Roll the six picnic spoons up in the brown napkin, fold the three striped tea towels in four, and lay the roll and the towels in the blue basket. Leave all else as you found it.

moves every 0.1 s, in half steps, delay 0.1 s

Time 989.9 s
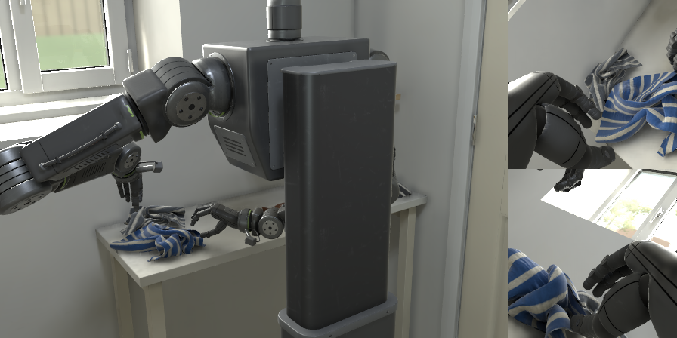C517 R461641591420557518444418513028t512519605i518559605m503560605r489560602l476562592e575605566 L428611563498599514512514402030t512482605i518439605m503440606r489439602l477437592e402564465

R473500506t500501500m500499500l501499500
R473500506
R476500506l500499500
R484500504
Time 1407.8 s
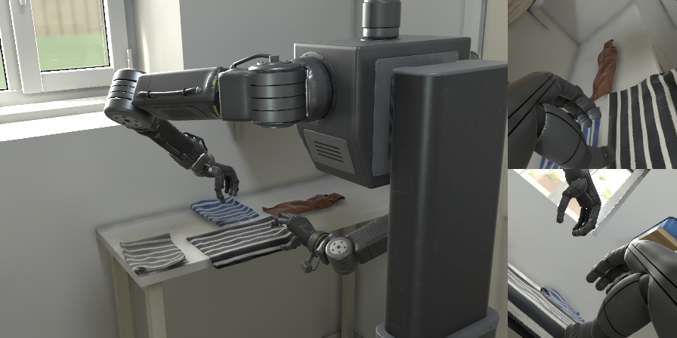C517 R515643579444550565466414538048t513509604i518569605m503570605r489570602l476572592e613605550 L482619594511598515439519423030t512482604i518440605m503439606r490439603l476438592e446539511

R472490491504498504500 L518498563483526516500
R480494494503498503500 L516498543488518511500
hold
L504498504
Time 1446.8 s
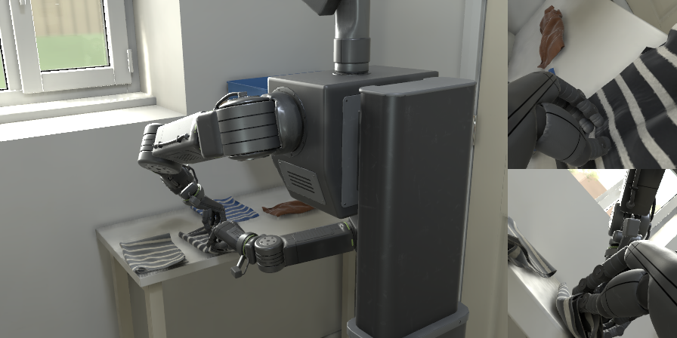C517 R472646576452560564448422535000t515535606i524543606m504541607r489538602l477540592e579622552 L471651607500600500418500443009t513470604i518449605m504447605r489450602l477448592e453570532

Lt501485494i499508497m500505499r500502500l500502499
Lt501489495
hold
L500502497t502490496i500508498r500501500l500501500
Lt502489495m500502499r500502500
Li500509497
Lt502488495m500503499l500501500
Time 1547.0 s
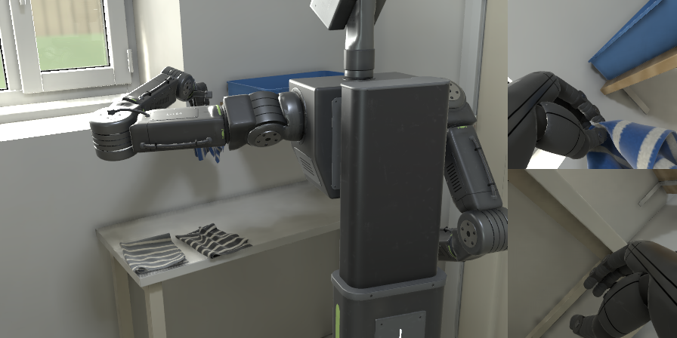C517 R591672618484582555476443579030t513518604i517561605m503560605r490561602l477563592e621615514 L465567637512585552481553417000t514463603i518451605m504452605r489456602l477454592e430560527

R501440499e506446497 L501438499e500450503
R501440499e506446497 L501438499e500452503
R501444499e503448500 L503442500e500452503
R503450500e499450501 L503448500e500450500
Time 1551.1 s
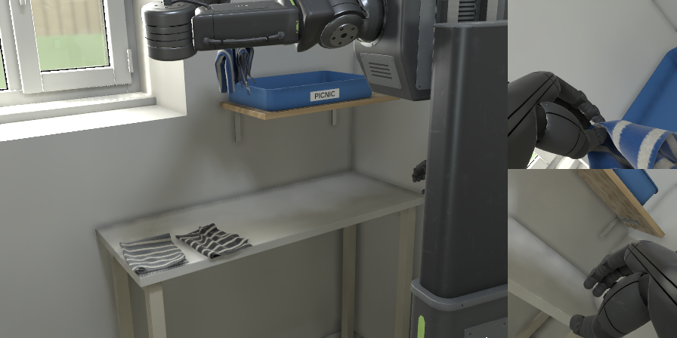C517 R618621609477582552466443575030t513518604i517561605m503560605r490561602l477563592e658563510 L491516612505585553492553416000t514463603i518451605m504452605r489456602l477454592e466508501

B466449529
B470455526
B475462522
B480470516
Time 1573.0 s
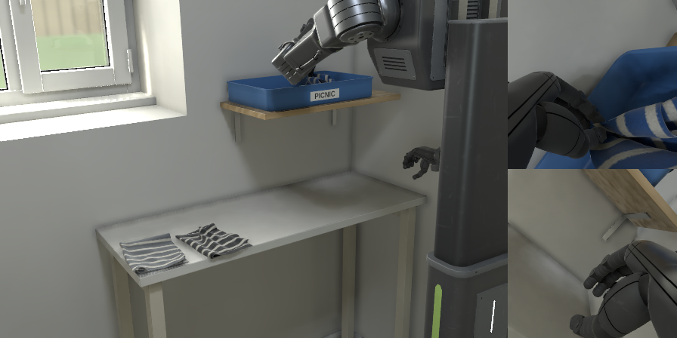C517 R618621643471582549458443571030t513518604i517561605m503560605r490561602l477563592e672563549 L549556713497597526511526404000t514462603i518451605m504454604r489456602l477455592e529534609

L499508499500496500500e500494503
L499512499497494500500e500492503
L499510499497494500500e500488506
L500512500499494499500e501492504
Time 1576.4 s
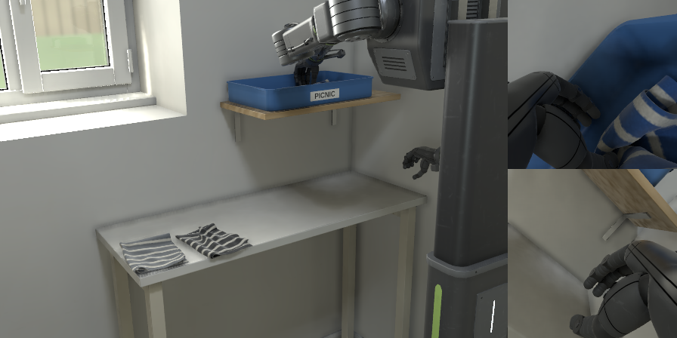C517 R618621643471582549458443571030t513518604i517561605m503560605r490561602l477563592e672563549 L548565713495598520527521406039t513489603i517437605m503437605r489437602l477435592e528524612

Lt499503501
Lt500501501
Lt500500501
Lt500500501
Lt500500501
Lt500499501
Lt499499500
Lt499499500
L500496497t499499500
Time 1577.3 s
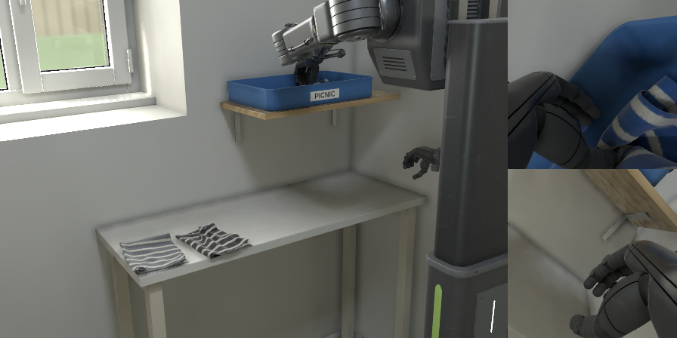C517 R618621643471582549458443571030t513518604i517561605m503560605r490561602l477563592e672563549 L548564713495598520527520406036t513486605i517437605m503437606r489437602l477435592e528524612

L500492497t500499500
L499486499501500501500
L499484499t500499499
L500482497
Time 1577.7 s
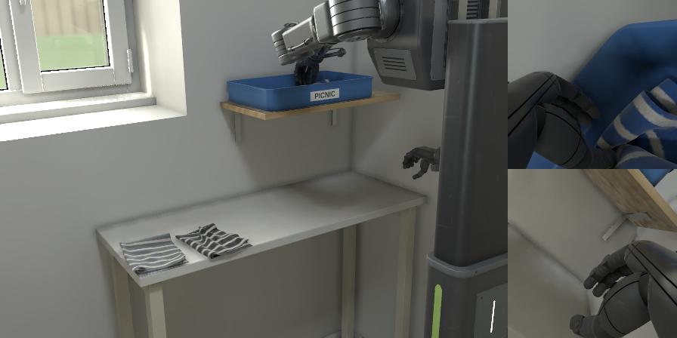C517 R618621643471582549458443571030t513518604i517561605m503560605r490561602l477563592e672563549 L548563713495598520527521406035t512485605i517437605m503437606r489437602l477435592e528523612

L500484497
L500484497
L499484496
L499482496
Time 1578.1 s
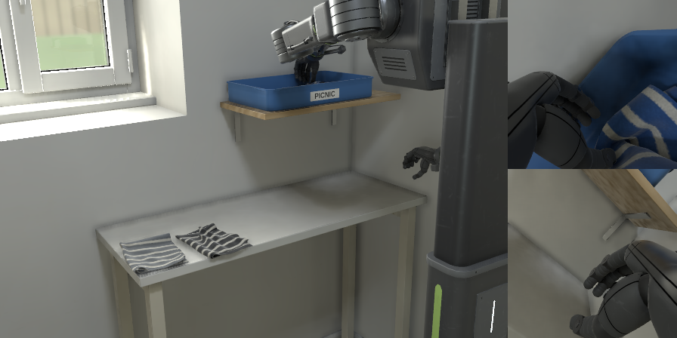C517 R618621643471582549458443571030t513518604i517561605m503560605r490561602l477563592e672563549 L548561713494598520527521406034t512484604i517437605m503437606r489437602l477435592e527522612

L497480494
L497478494
L496476493501500501500
L493474493
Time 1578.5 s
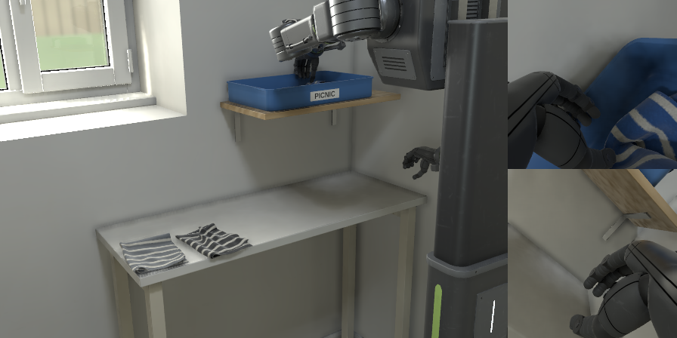C517 R618621643471582549458443571030t513518604i517561605m503560605r490561602l477563592e672563549 L548558713494598520527521406034t512484604i517437605m503437605r489437602l477435592e526521612

L492472491
L493470490
L493470490
L495472491503500500500
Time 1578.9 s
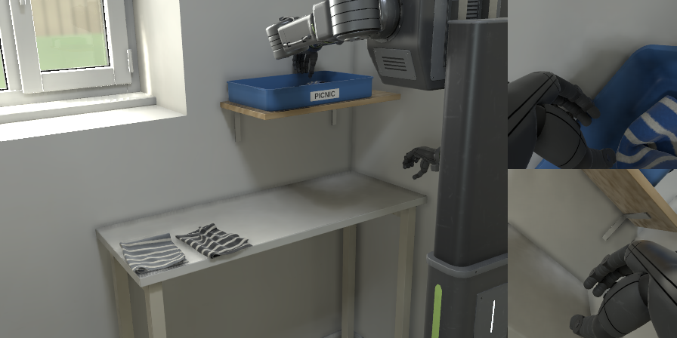C517 R618621643471582549458443571030t513518604i517561605m503560605r490561602l477563592e672563549 L547553712494598521527522406034t512484604i517437605m503437605r489437602l477435592e524520612

L493474493
L496480493
hold
hold
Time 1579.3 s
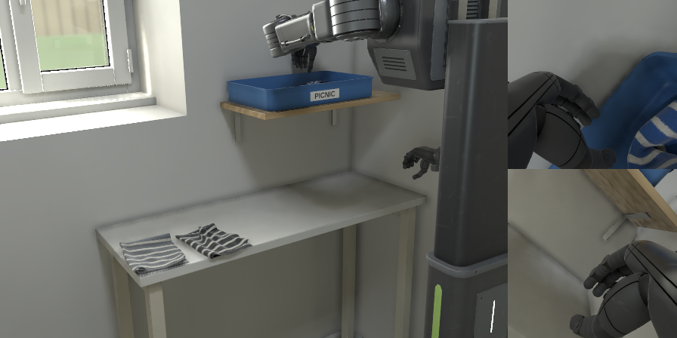C517 R618621643471582549458443571030t513518604i517561605m503560605r490561602l477563592e672563549 L546549711493597522527523406034t512484604i517437605m503437605r489437602l477435592e522518611

hold
hold
L489486488
L478474477501500501500
L468464469e458482482
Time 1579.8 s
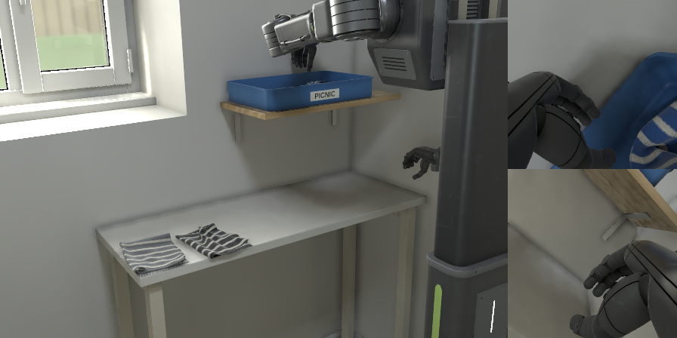C517 R618621643471582549458443571030t513518604i517561605m503560605r490561602l477563592e672563549 L545548710493597522527523406034t512484604i517437605m503437605r489437602l477435592e522518611

L467462465503500500500
L468462467
L468464467503500500500
L468462469
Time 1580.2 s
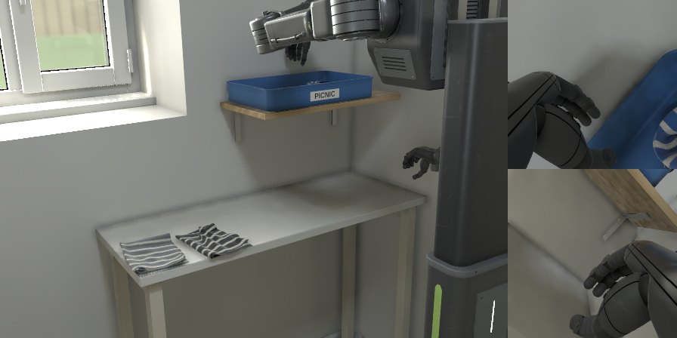C517 R618621643471582549458443571030t513518604i517561605m503560605r490561602l477563592e672563549 L540542705493597524527525407035t512484604i517437605m503437605r489437602l477435592e514515607

L470464471
L479474478
hold
L497496494
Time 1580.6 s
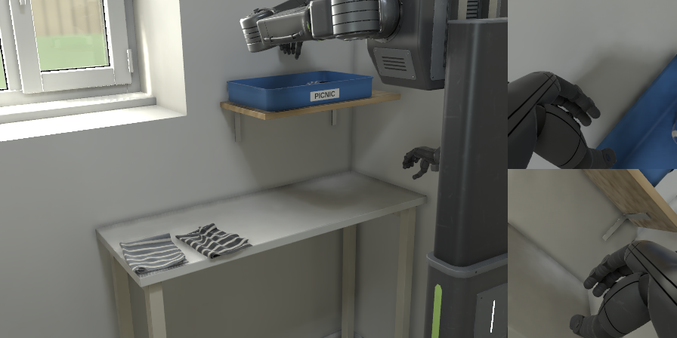C517 R618621643471582549458443571030t513518604i517561605m503560605r490561602l477563592e672563549 L535536701493597524527525407035t512484604i517437605m503437605r489437602l477435592e508514603

hold
hold
B497502500
B488508500
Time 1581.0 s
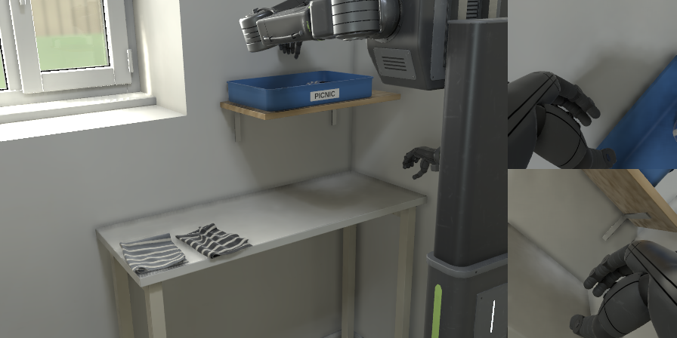C517 R618621643471582549458443571030t513518604i517561605m503560605r490561602l477563592e672563549 L535536701493597524527525407035t512484604i517437605m503437605r489437602l477435592e508514603

B475517499
L499492484503500500500 B464525499
B456530499
B452533499
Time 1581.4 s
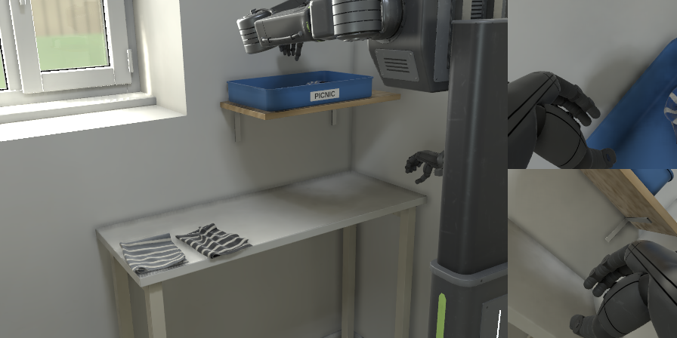C517 R617622630471582549459443571030t513518604i517561605m503560605r490561602l477563592e670562537 L534536688493597524526525407035t512484604i517437605m503437605r489437602l477435592e506514592

B452533499
L501504507 B458529499
B467522499
B479514500
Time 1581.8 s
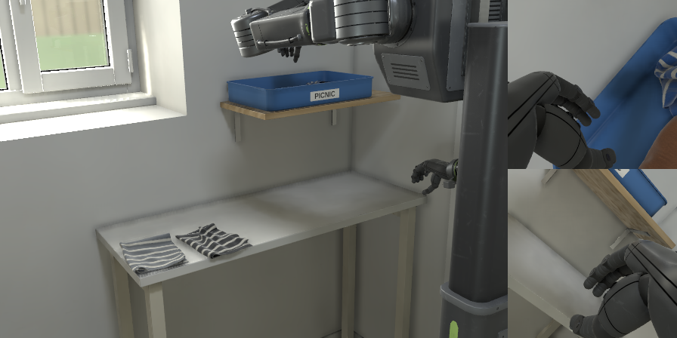C517 R614621605471582550459443571030t513518604i517561605m503560605r490561602l477563592e668563514 L531535663493597525526526407035t512484604i517437605m503437605r489437602l477435592e504514569

hold
hold
hold
hold
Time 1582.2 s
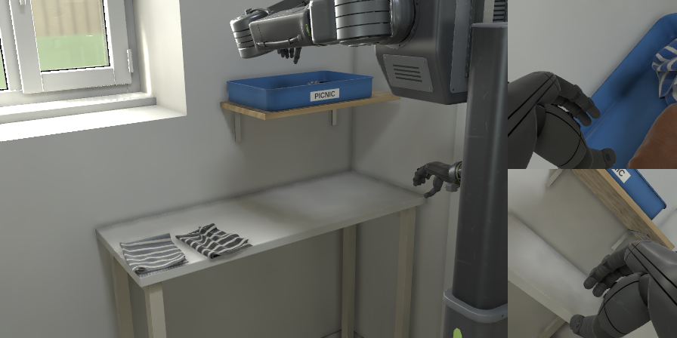C517 R614621602471582549459443571030t513518604i517561605m503560605r490561602l477563592e667563508 L531536660493597525526526407035t512484604i517437605m503437605r489437602l477435592e504514562

hold
hold
R480482522504502502500t500499500i500501500m500501500r500501500 L503496489503504500500
R457470557506504503500t500498500l500501500 L507502496503508500500
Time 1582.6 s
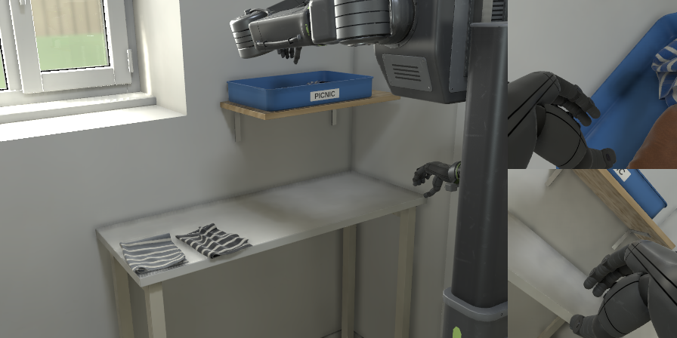C517 R614621602471582549459443571030t513518604i517561605m503560605r490561602l477563592e667563508 L531536660493597525526526407035t512484604i517437605m503437605r489437602l477435592e503514562

R441458580506506503500 L510506499503510500500
R437454585506508503500i500501500m500502500r500502500 L510506499503510500500r500499500l500499500
R437452582508508503500i500501500l500501500 L511502495504510502500
R438450577508508503500t500499500i500502500l500501500 L513500490506510500500
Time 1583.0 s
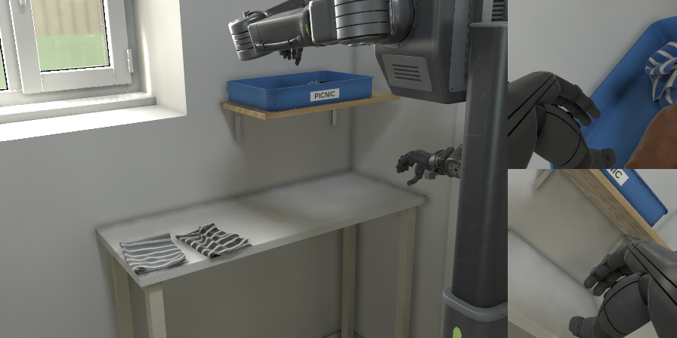C517 R604615616472580553463440571033t512517604i517562605m503562605r490563602l477564592e663569515 L533537660494596527521527406034t512484604i517437605m503437605r489436602l477435592e503515562

R441444575508508503500i500501500 L514500489506510500500
R444440572507506504500 L513502490504510502500
R450430569507504504500 L513502493503512500500
R456420564507502504500 L511504495503512500500
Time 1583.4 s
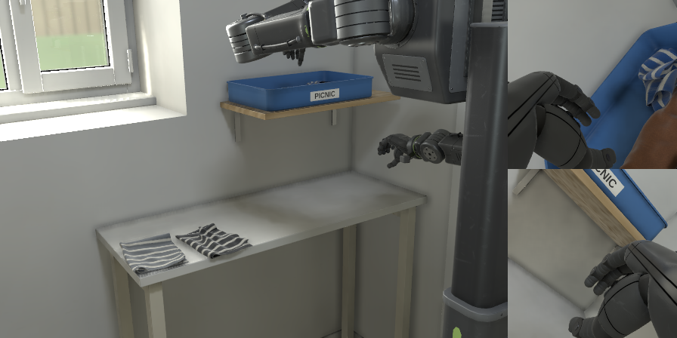C517 R593605629472577558467436569035t512516604i517563605m503563605r490563602l477565592e655576524 L535537659495595530515531406034t512484604i517437605m503437605r489436602l477435592e501516560

R460412557507502502500 L511502495503512500500
R463406551507502502500e489518576 L513502493504510502500
R463404548506502503500e502516589 L513500493504510502500
R466402549506502503500e515510609 L513502493504510499500
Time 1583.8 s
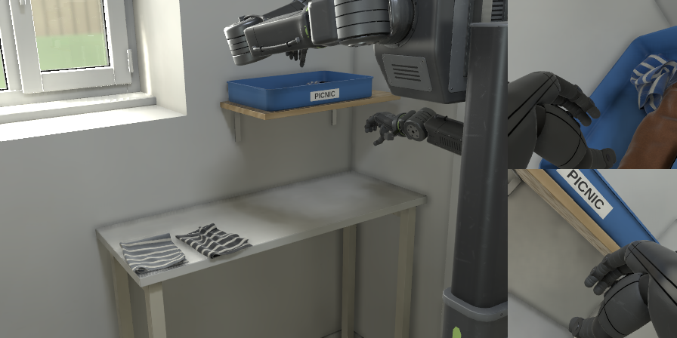C517 R586590639472574561469433567035t512516604i518563605m503563605r490563602l477565592e652580536 L537538659497595532508532406034t512484604i517437605m503437605r489436602l477435592e500517559

R469402549506502503500e523504624 L513502493504510499500
R475400546506502503500e519496622 L513502493504512499500
R480398540506502503500e503494605 L513502493504512502500
R485392534507502504500e486492587 L512502492503512500500
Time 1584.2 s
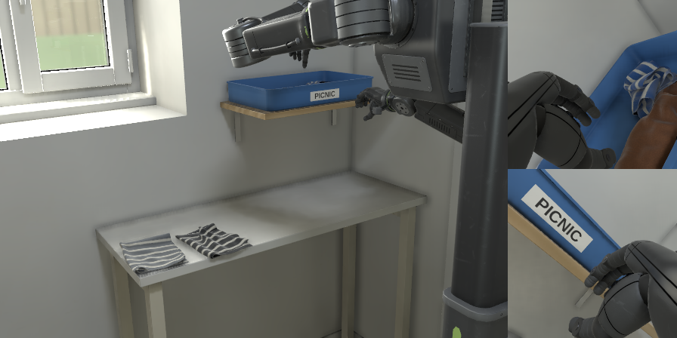C517 R581573648472572563471431566035t512516604i517563605m503563605r490563602l477565592e654581555 L539539658499594535502535406034t512484604i517437605m503437605r489436602l477435592e499518558

R489390527507502502500 L512502492503510500500
R492388524507502502500 L512502492504512499500
R496388525507502502500 L513502493504512499500
R499390531506502503500 L514504492504512499500
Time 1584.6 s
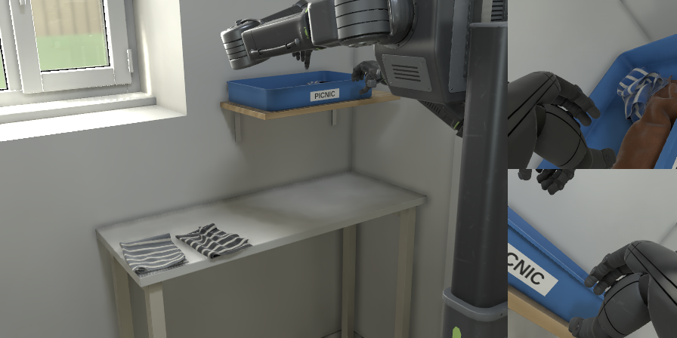C517 R579555653472569566472428564035t512516604i517563605m503563605r490563602l477565592e651579570 L541539657502593537496537407034t512484604i517437605m503437605r489436602l477435592e499519557

R507396540501502501500 L517504492506514500500
R514404550496502498500 L519504491507518499500
R524410560490502495500 L521506491507522499500
R527420563486502494500 L523506489507522499500
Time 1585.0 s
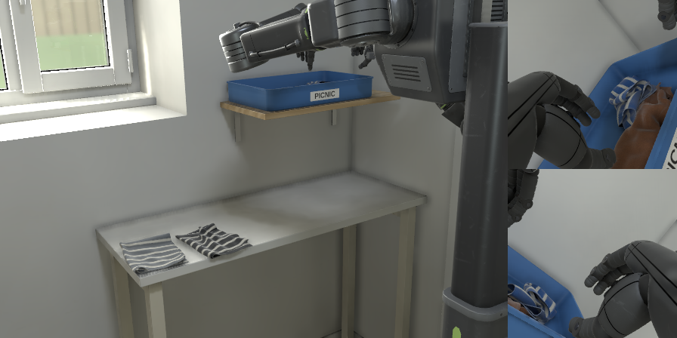C517 R580537661473569567473428564035t512516604i518563605m503563605r490563602l477565592e646575584 L544540657506592539488540409034t512484604i517437605m503437605r489436602l477435592e498520556

R523444544 L517504492506516500500
R514470523493500498500 L510500493
hold
L502498496501502499500
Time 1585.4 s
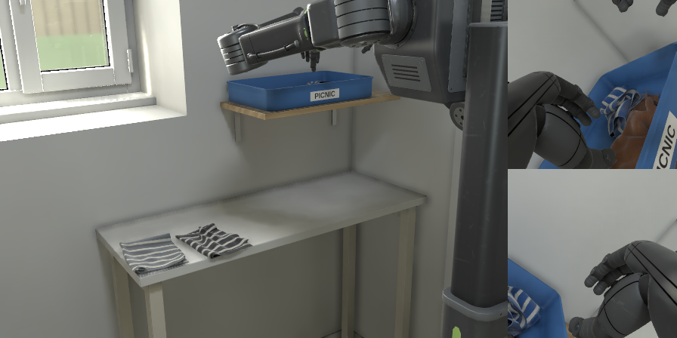C517 R583529669474574562472433569035t512516604i518563605m503563605r490563602l477565592e643567597 L547541656509591541480542412034t512484604i517437605m503437605r489436602l477435592e497522555

hold
hold
hold
L500498497
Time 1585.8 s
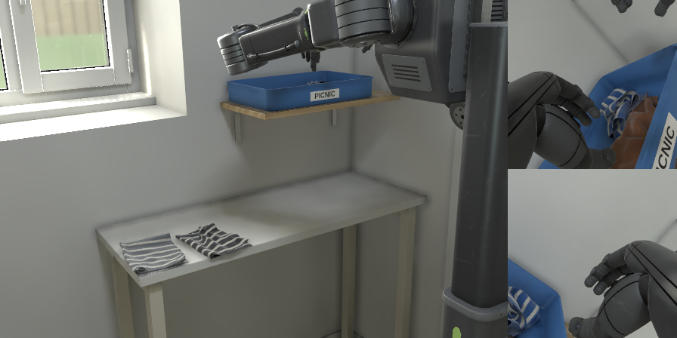C517 R583528669474574562472433569035t512516604i518563605m503563605r490563602l477565592e643567597 L547541656510590542479543412034t512484604i517437605m503437605r489436602l477435592e497522554

hold
hold
R499498496
hold
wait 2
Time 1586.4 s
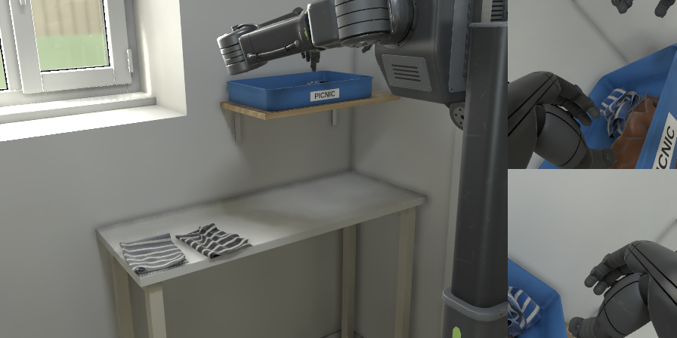C517 R583528669474574562472433569035t512516604i518563605m503563605r490563602l477565592e643567597 L547541656510590542479543412034t512484604i517437605m503437605r489436602l477435592e497522554

B501500500
B507501498
B517502494
B528504489
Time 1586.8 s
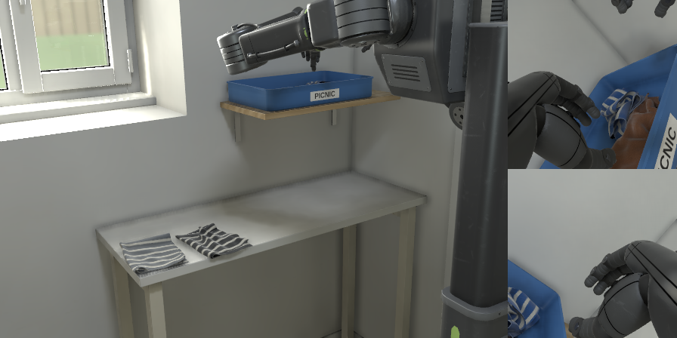C517 R583528669475574562472433569035t512516604i518563605m503563605r490563602l477565592e643567598 L547540657510590542479543412034t512484604i517437605m503437605r489436602l477435592e496522555

B537506486
B544507484
B546507483
B544506483
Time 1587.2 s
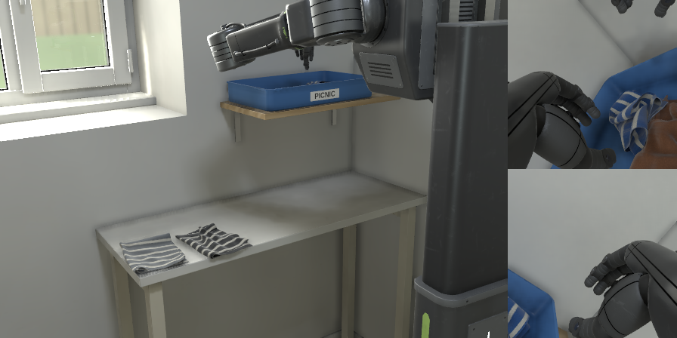C517 R579529685477574563475433570035t512516604i517563605m503563605r490563602l477565592e637567608 L543541673512590541475543413034t512484604i517437605m503437605r489436602l477435592e489522571

B538506485
L507494487 B529504489
B518503493
hold
